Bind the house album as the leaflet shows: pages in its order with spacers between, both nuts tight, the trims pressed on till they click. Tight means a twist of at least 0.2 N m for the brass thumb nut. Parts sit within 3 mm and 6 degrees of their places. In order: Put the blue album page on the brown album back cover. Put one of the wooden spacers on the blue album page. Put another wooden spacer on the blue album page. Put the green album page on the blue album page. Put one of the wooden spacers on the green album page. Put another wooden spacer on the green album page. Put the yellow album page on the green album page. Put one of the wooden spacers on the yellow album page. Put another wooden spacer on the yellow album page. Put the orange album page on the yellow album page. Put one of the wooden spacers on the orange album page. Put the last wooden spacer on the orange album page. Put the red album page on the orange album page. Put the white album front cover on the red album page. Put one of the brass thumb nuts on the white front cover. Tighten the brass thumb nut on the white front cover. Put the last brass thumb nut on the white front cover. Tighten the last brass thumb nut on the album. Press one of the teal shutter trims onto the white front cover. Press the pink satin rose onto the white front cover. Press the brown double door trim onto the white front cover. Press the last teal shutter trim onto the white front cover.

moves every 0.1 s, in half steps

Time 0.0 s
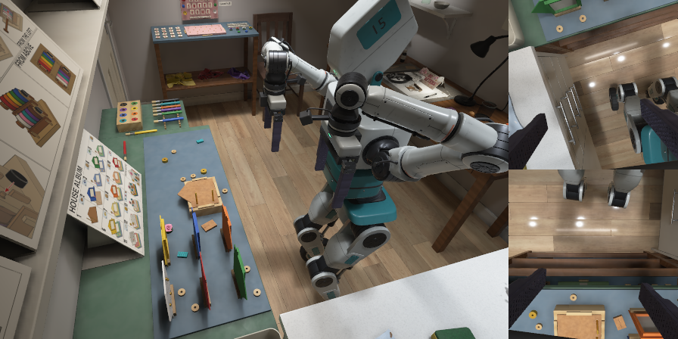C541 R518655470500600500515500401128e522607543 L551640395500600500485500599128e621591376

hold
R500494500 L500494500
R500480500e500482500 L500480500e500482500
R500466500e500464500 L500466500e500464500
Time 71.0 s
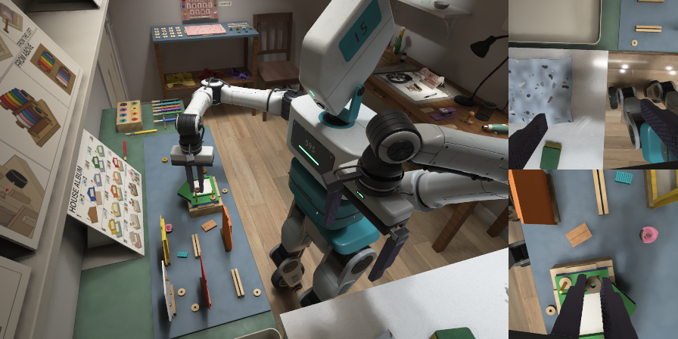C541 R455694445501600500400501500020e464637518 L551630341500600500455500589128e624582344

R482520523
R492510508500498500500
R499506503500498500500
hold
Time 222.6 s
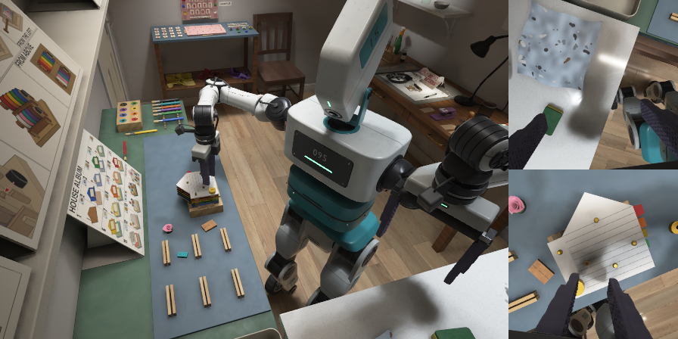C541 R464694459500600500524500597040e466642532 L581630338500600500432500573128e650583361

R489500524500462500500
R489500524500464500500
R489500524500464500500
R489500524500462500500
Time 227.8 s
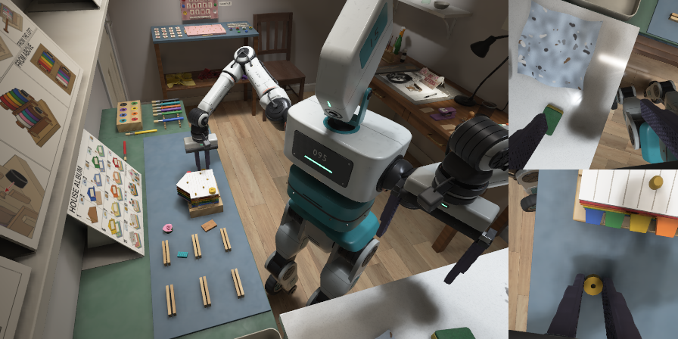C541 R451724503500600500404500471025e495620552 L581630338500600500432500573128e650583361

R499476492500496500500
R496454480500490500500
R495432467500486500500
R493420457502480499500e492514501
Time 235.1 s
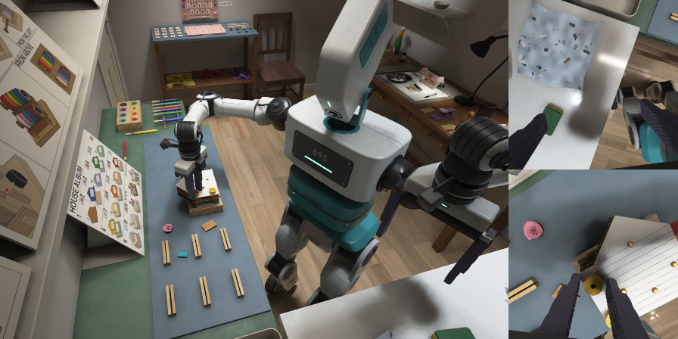C541 R453701447500600501528499596036e459652519 L581630338500600500432500573128e650583361

R500498500499392498500
R500498500499394498500
R500500500498394501500
R500500500498392501500e501492502
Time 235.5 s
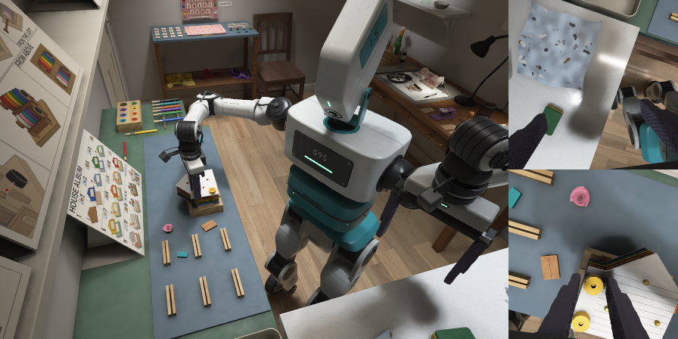C541 R453701447500600501448499586036e459652519 L581630338500600500432500573128e650583361

R500500500499392498500
R500500500499394498500
R500500500500394500500
R500500500500392500500
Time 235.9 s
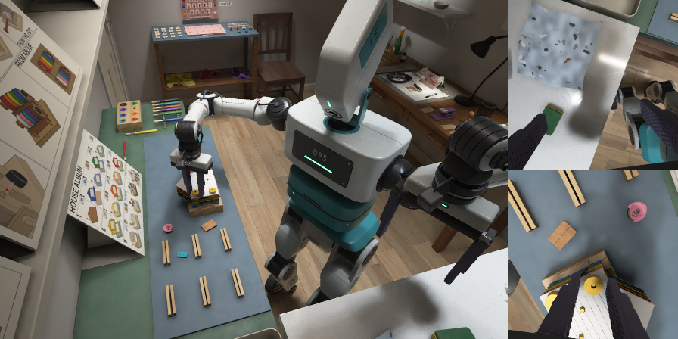C541 R453701447500600501402500520036e459651519 L581630338500600500432500573128e650583361

R500500500500392500500
R500500500500394500500
R500500500499394498500
R500502500499394498500
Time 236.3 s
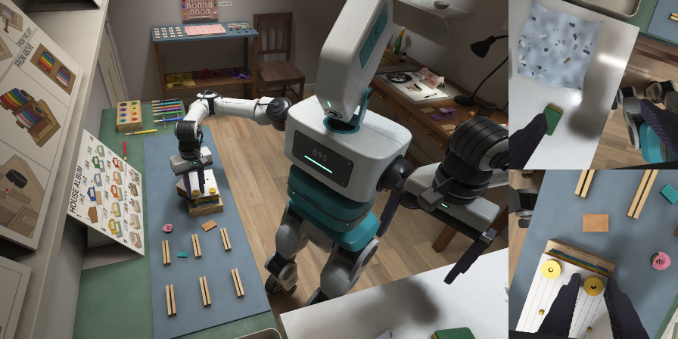C541 R453701447500600500419501442036e459651519 L581630338500600500432500573128e650583361

R500502500500394500500
R500500500500392500500
R500500500500392500500
R500500500500394500500
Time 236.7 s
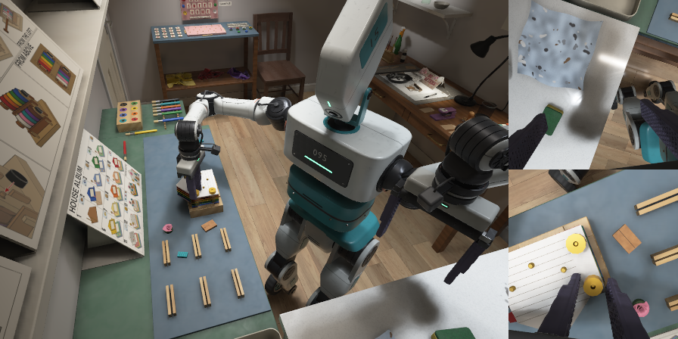C541 R453701447500600500487500401036e459651519 L581630338500600500432500573128e650583361

R500500500500394500500e499492498
R500500500502392499500
R500500500500392500500
R500500500499394498500
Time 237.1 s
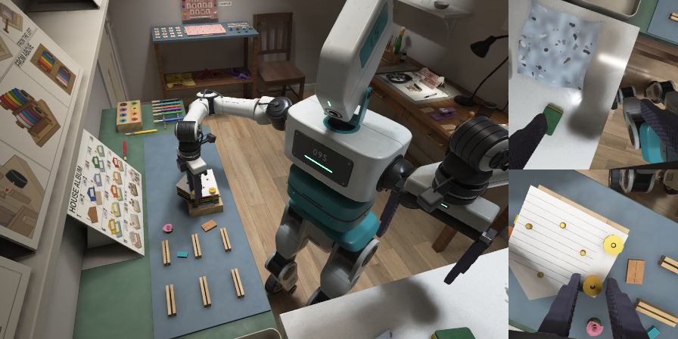C541 R453701447500600500564500423036e459650520 L581630338500600500432500573128e650583361

R500500500500394500500
R500500500500400500500
R500500500500438500500
R500500500500480500500
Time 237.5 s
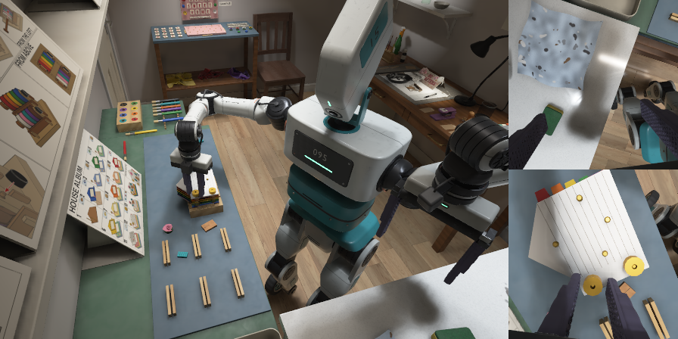C541 R453701447500600501596500471036e459650520 L581630338500600500432500573128e650583361

hold
R500500500500500500500
hold
R500500500500500500464
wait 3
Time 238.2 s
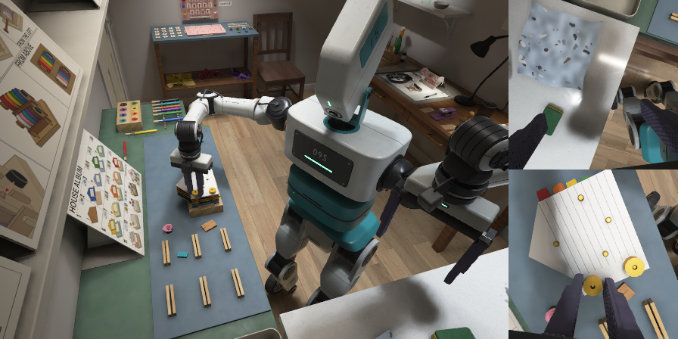C541 R453701447500600501596500472025e459650520 L581630338500600500432500573128e650583361

hold
hold
R500500500500508500500
R500500500500546500500
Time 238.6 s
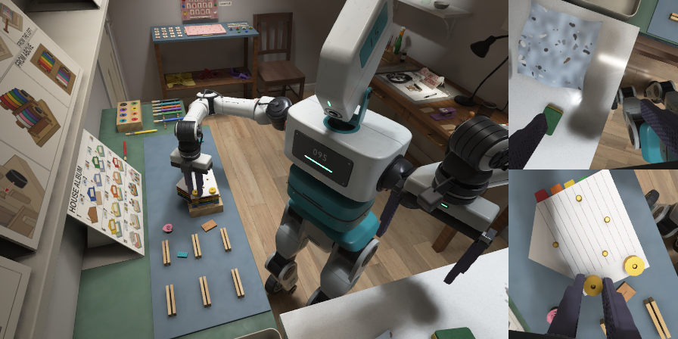C541 R453701447500600501593500465024e459650520 L581630338500600500432500573128e650583361

R499500498500586500500
R499500498500604500500
R499500498500606500500
R499500498500606500500
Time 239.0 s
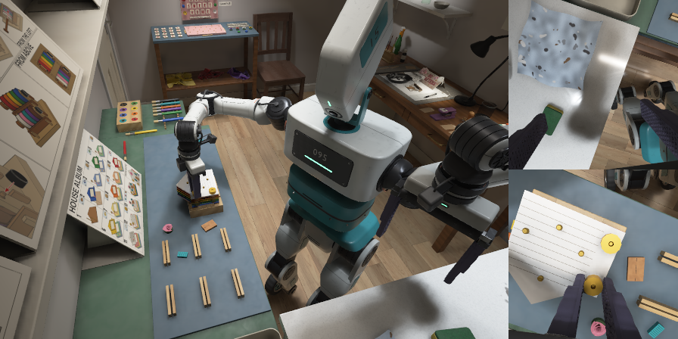C541 R453701447501600500541500409024e459651519 L581630338500600500432500573128e650583361

R499500498500608500500
R499500498500608500500
R497500499501606502500
R497500499501606502500e499492503
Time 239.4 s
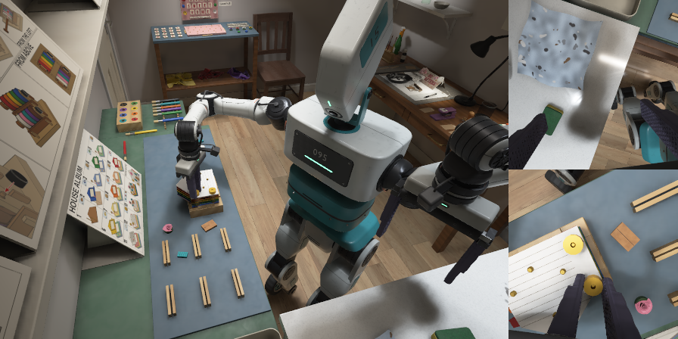C541 R453701447500600500462500408024e459651519 L581630338500600500432500573128e650583361

R497500499500608500500
R497500499500608500500
R497500499500608500500
R498500501500608500500
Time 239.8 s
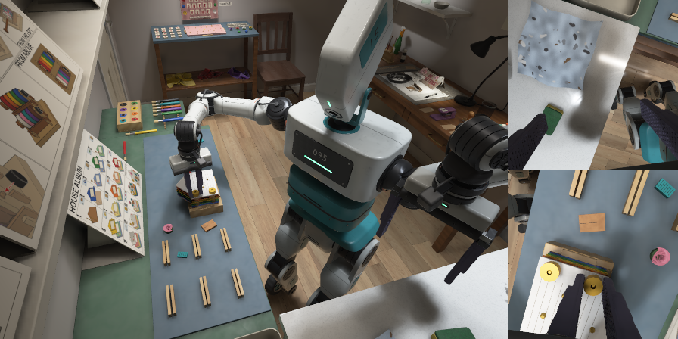C541 R453701447501600500406501466024e459650520 L581630338500600500432500573128e650583361

R498500501501606502500
R498500501501606502500
R498500501501608502500
R498500501500608500500
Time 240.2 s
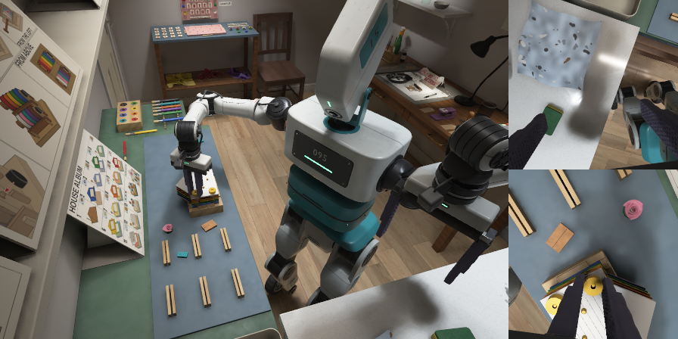C541 R453701447500600500411500546024e459651519 L581630338500600500432500573128e650583361

R498500501500606500500
R499500503501606502500
R499500503501608502500
R501500502501608502500
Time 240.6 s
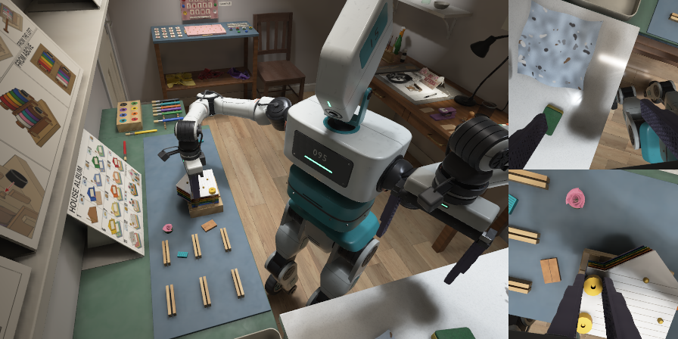C541 R453701447500600500473500596024e459651520 L581630338500600500432500573128e650583361

R501500502501608502500
R501500502500606500500
R500500500502606499500
R502500499502608499500
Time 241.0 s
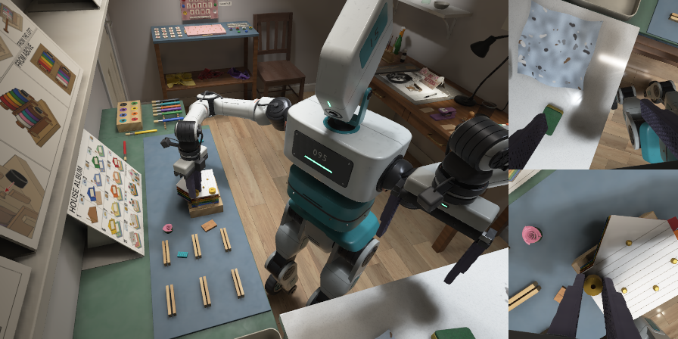C541 R453701447500600501552500585024e459652519 L581630338500600500432500573128e650583361

R502500499500608500500e499496498
R502500499500606500500
R502500499500598500500
R502500499500562500500
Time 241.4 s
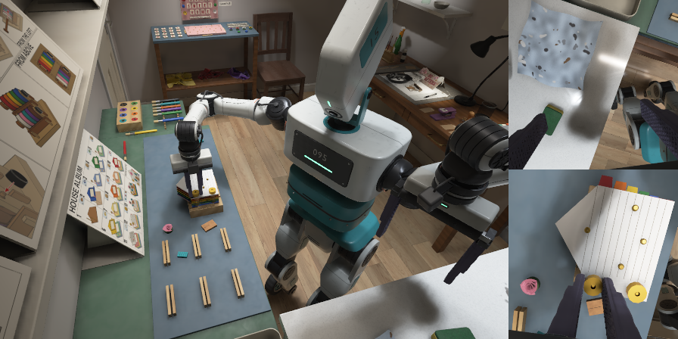C541 R453701447500600500596500527024e459651519 L581630338500600500432500573128e650583361

hold
hold
R500500500500500500500
R500500500500500500511
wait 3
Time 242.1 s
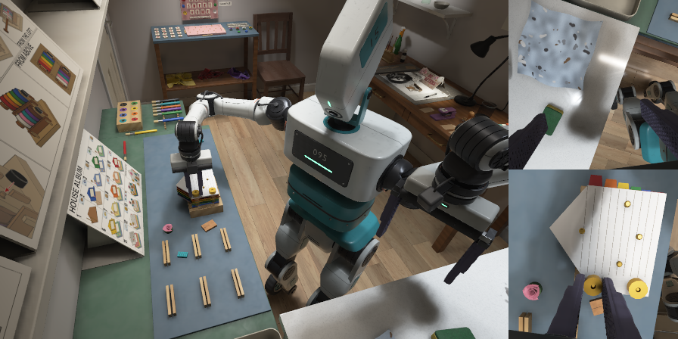C541 R453701447500600501597500523025e459651519 L581630338500600500432500573128e650583361

hold
hold
R500500500500492500500
R500500500500454500500
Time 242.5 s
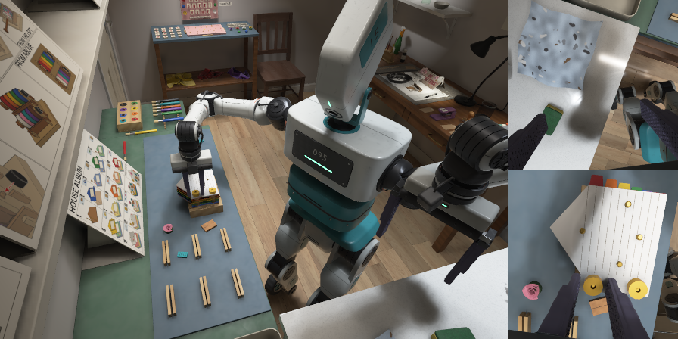C541 R453701447500600501597500526035e459651519 L581630338500600500432500573128e650583361

R500500500500414500500
R500500500500398500500
R500500500499394498500
R500500500499392498500
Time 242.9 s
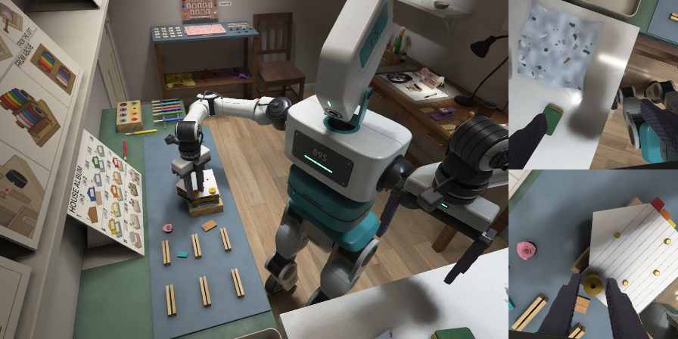C541 R453701447500600500555499583035e459651519 L581630338500600500432500573128e650583361

R497500499500394500500
R497498499500394500500
R500498500500392500500
R500500500498392501500
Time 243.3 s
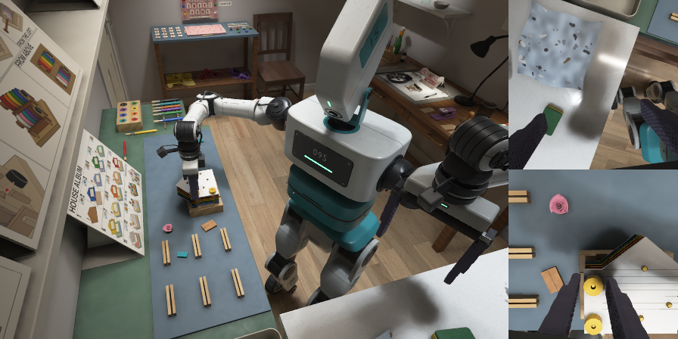C541 R453701447501600501487499599035e459652519 L581630338500600500432500573128e650583361

R500500500500394500500
R500500500500394500500
R500500500500394500500e500490504
R500500500500394500500
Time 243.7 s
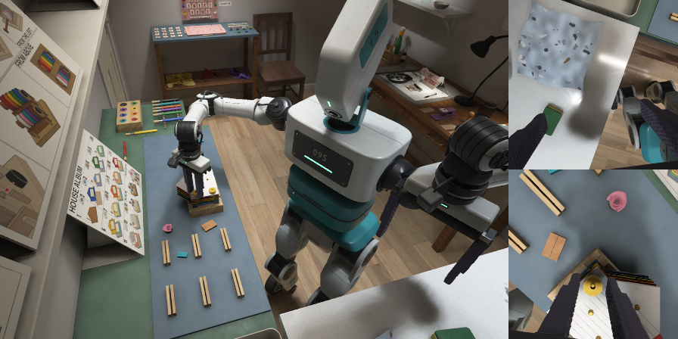C541 R453701447500600501413500549035e459651519 L581630338500600500432500573128e650583361

R500500500499392498500
R500502500499392498500
R500500500500394500500
R500500500500394500500
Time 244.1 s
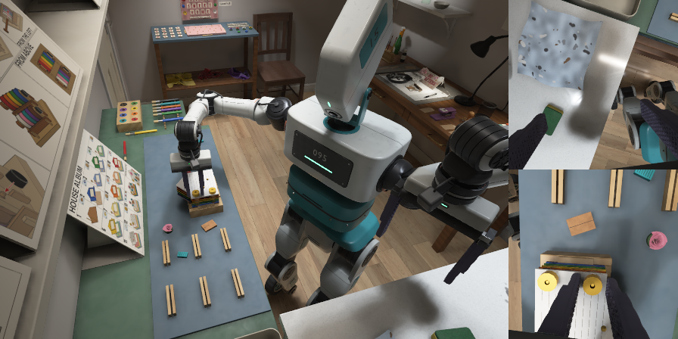C541 R453701447500600500405500469035e459650520 L581630338500600500432500573128e650583361

R500500500500392500500
R500500500500392500500
R500500500500394500500
R500500500500394500500
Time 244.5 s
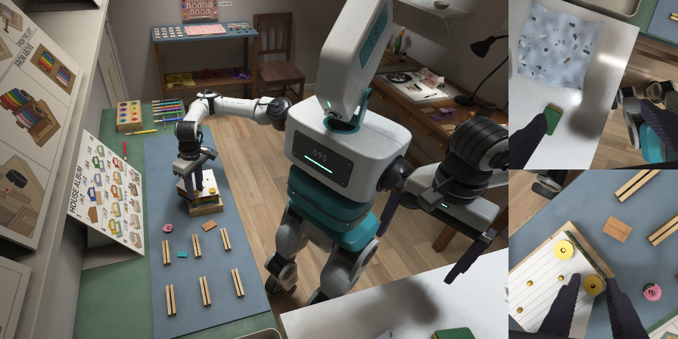C541 R453701447500600500458500409035e459650520 L581630338500600500432500573128e650583361

R500500500500394500500
R500500500500392500500
R500500500500392500500
R500500500502394499500
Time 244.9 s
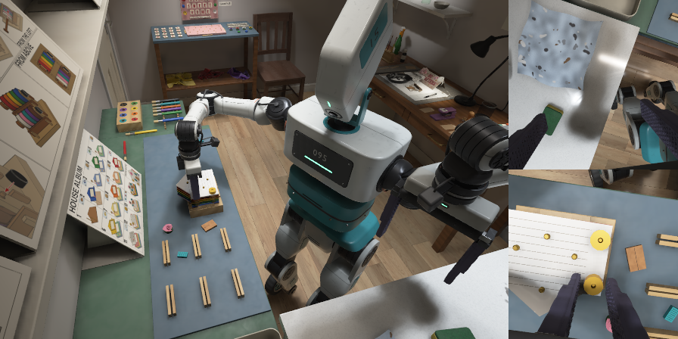C541 R453701447500600500538500408035e459650520 L581630338500600500432500573128e650583361

R500500500502394499500
R499500498500394500500
R500500500500400500500
R500500500500438500500
